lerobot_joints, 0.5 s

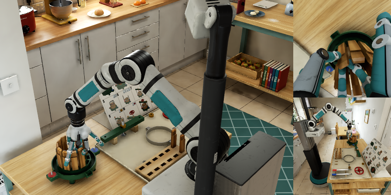R joints -10 47 87 0 45 10, 657 105 153, 0 0 -100, 100 -1 0, 18, tips 0 -17 146, 102 -33 138, 10 14 146, -10 14 146, -94 -31 143. Torso joints 864. Base. Camera -493 864 1251, 60 -61 -52, -72 -70 0
{"j1.pos": -9.8, "j2.pos": 47.5, "j3.pos": 86.9, "j4.pos": 0.2, "j5.pos": 45.3, "j6.pos": 10.0, "grip.pos": 11, "thumb_x.pos": 0.0, "thumb_y.pos": -17.2, "thumb_z.pos": 146.2, "index_x.pos": 102.2, "index_y.pos": -33.1, "index_z.pos": 138.4, "middle_x.pos": 9.8, "middle_y.pos": 13.8, "middle_z.pos": 146.0, "ring_x.pos": -9.9, "ring_y.pos": 14.0, "ring_z.pos": 145.7, "little_x.pos": -94.1, "little_y.pos": -30.8, "little_z.pos": 143.2, "t1.pos": 863.5, "forward.pos": 0.0, "left.pos": 0.0, "turn_left.pos": 0.0}

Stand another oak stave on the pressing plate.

{"j1.pos": -9.6, "j2.pos": 44.5, "j3.pos": 87.7, "j4.pos": 0.2, "j5.pos": 47.5, "j6.pos": 10.8, "grip.pos": 14, "thumb_x.pos": 0.0, "thumb_y.pos": -19.8, "thumb_z.pos": 146.2, "index_x.pos": 112.3, "index_y.pos": -36.5, "index_z.pos": 129.8, "middle_x.pos": 11.0, "middle_y.pos": 15.5, "middle_z.pos": 146.1, "ring_x.pos": -10.9, "ring_y.pos": 15.4, "ring_z.pos": 146.3, "little_x.pos": -111.4, "little_y.pos": -36.4, "little_z.pos": 130.4, "t1.pos": 863.6, "forward.pos": -0.1, "left.pos": -0.1, "turn_left.pos": 0.0}
